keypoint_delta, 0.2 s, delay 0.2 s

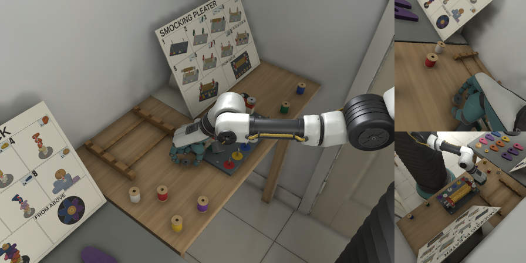R -5 772 642, 0 100 0, -99 0 12, 23, tips 15 21 124, 15 73 125, 6 43 75, -10 40 66, -22 39 60. Base. Camera 789, 2 71 70, 100 -3 0

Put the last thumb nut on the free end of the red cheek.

R500500500493499501507499499t500504500i500494500m500500500r500499499l501501499 B500500500
